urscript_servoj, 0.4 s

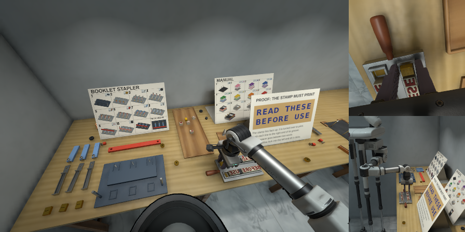R joints 99 86 -95 130 -97 89 -73, 546 -201 837, 0 0 -100, 97 26 0, 28. Torso joints 622. Base. Camera 252 7 1418, 72 6 -69, 8 -100 0
servoj([1.7207, 1.4933, -1.6613, 2.2685, -1.6905, 1.5531, -1.2771])
rq_move(191)
set_torso([0.622])
set_base([0.000, 0.000, 0.0000])

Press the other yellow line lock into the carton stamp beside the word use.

servoj([1.6917, 1.5138, -1.6067, 2.2600, -1.6402, 1.5812, -1.2606])
